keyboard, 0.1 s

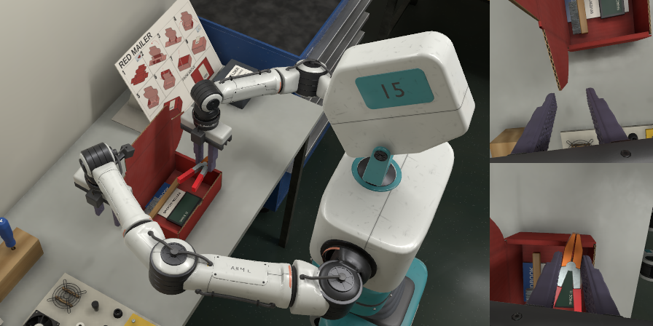R -28 1362 1095, 0 100 1, 83 0 -55, 29. L -256 1323 890, -3 99 13, 88 9 -47, 45. Base. Camera 1477, 4 78 63, 100 -6 0

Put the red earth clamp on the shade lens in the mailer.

R> a11 f1 s16 q2 x6
